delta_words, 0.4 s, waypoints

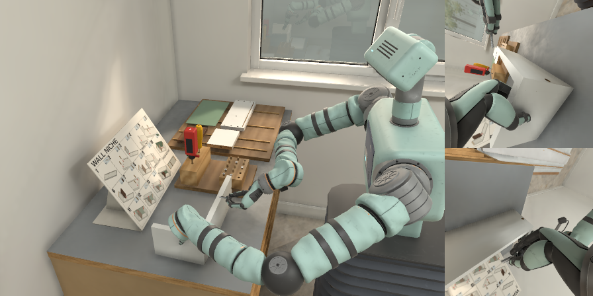R 14 744 908, -75 34 57, -44 39 -81, 0, tips 13 33 105, 20 47 106, 5 46 105. L -134 826 814, -37 92 11, -28 0 -96, 11, tips 12 -24 104, 20 -48 104, 6 -48 105. Base. Camera 912, -1 52 85, 100 2 0

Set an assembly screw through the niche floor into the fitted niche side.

R left 21 down 12 near 116 tipaway 20 ccw 18 tipleft 6 close 1t501501499i500499499m500500500 L down 2 near 1 tipaway 0 close 11t506459476i496519490m497521487 B500500500
